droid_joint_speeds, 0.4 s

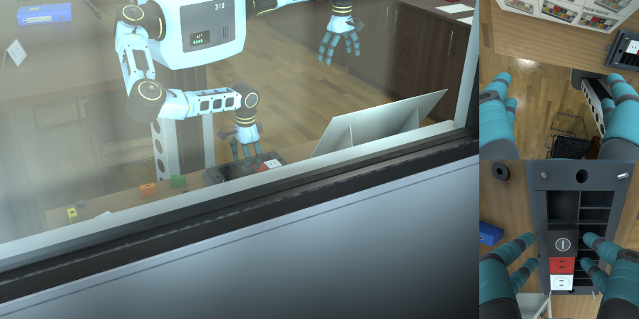R joints 60 24 -97 109 -122 81 98, 330 -24 84, 0 0 -100, -98 17 0, 57, tips 19 -36 131, 19 37 131, -19 37 131, -19 -37 131. L joints 118 98 -103 133 -83 103 -54, 322 361 337, 0 0 -100, 0 -100 0, 112, tips 19 66 131, 19 -66 131, -19 -66 131, -19 66 131. Torso joints 788. Base. Camera 1537 -896 966, -71 49 -51, 59 81 -3

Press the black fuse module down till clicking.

[0.00, -0.01, 0.03, -0.23, 0.04, -0.09, -0.21, 0.49, 0.000, 0.000, 0.000, 0.000, 0.000, 0.000, 0.000, 0.000, 0.000, 0.000, 0.000, 0.000, 0.00, 0.00, 0.00, 0.00, 0.00, 0.00, 0.00, 0.00, 0.000, 0.000, 0.000, 0.000, 0.000, 0.000, 0.000, 0.000, 0.000, 0.000, 0.000, 0.000, 0.000, 0.000, 0.000, 0.000]
